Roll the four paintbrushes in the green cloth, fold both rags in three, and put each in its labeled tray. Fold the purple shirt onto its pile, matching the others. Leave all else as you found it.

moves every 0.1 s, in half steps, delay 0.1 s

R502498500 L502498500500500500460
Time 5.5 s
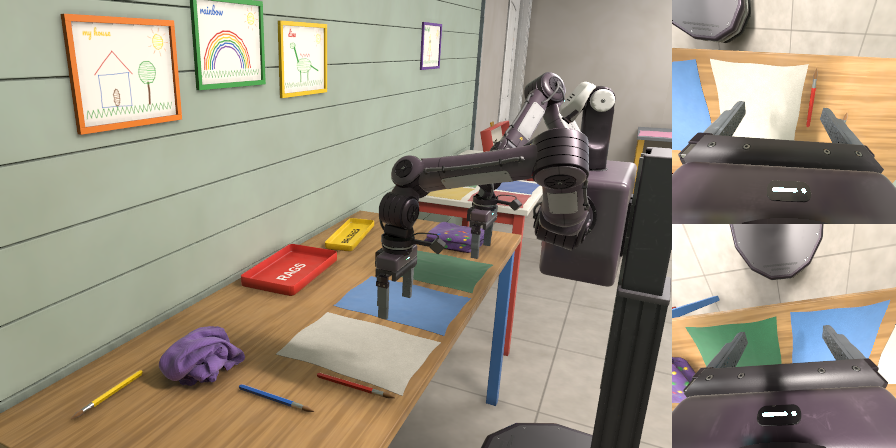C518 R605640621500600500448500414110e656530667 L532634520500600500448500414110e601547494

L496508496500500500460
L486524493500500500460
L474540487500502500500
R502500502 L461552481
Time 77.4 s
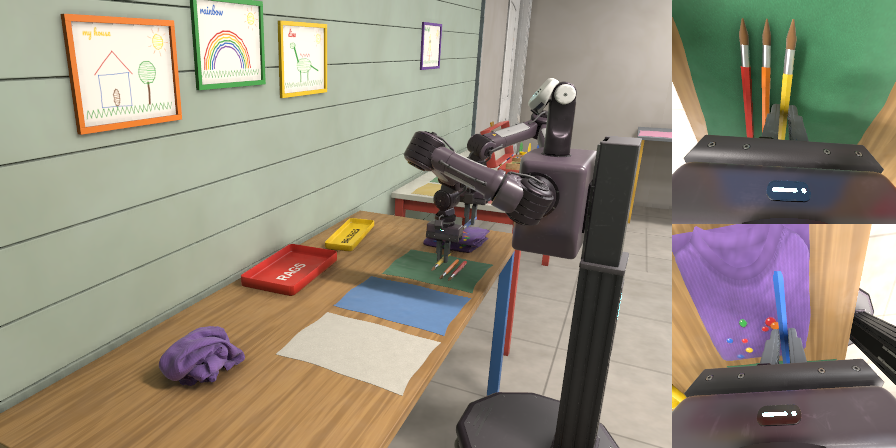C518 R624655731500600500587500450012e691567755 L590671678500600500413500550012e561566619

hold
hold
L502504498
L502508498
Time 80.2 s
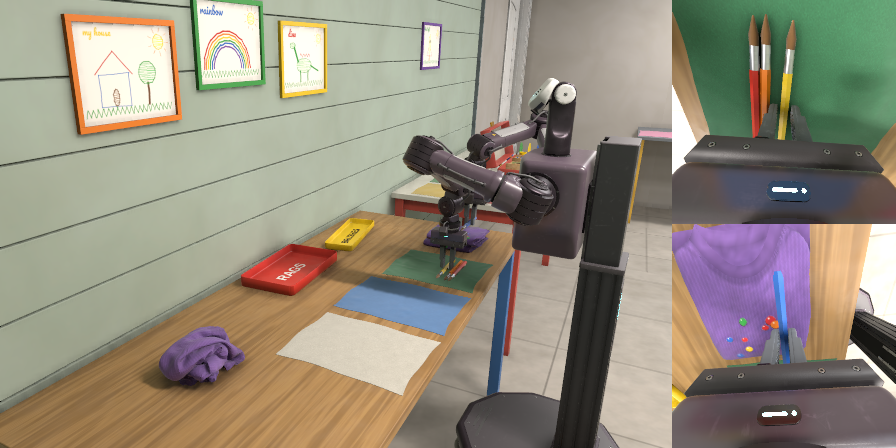C518 R623655731500600500587500450012e690566755 L593676676500600500413500550019e560570620

R492498490 L500476498e508480498
R483498483 L500454494e505468484
R477502473e460478493 L493442476
R475504465 L486442454
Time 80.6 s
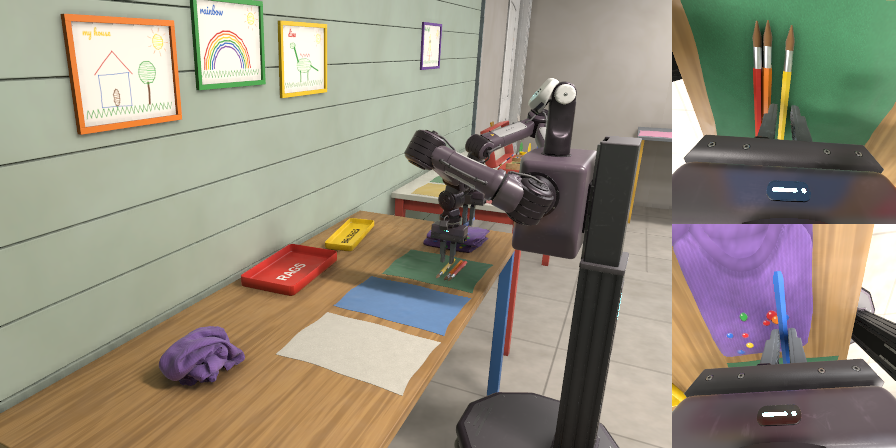C518 R621655729500600500587500450012e688565755 L593669675500600500413500550019e561566619

R473502461 L480458433
R473504463 L475480419
R475504465 L473490415
R475504463 L473492417e493494414
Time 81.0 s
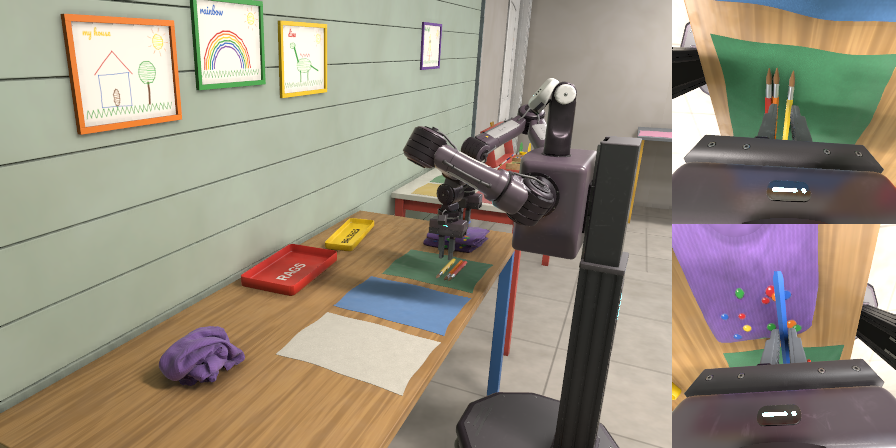C518 R615656721500600500587500450012e678561753 L588662660500600501413500550019e558561602

R475504463 L473492415
R475504463 L475490415
R475504463 L475490415
R477506465e453490482 L475492415
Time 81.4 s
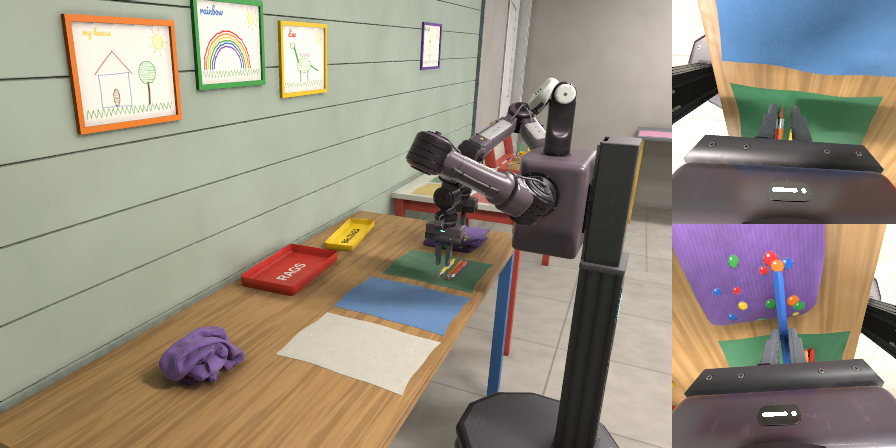C518 R609657713500600500587500450012e668559751 L582660642500600501413500550019e557561581

R477506465 L473492415
R477504467 L475492421498502500500
R483502475 L484494443e507572428
R489502484 L487494460e498584450
